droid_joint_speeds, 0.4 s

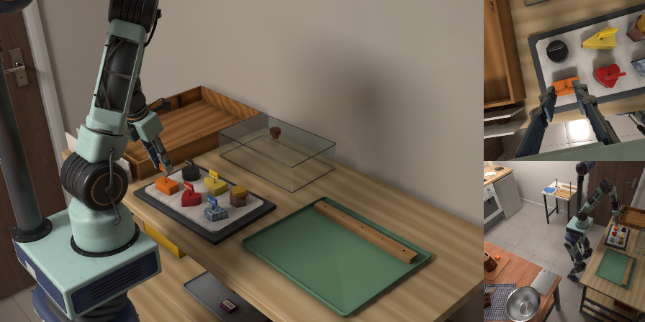R joints -1 24 53 131 -60 37 96, 351 268 109, 30 2 -95, 7 -100 0, 35. Torso joints 396. Base. Camera -410 -1037 947, 55 68 -49, 76 -65 -5

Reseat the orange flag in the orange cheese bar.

[-0.10, 0.07, -0.11, 0.02, -0.16, -0.04, 0.15, 0.79, 0.000, 0.000, 0.000, 0.000]
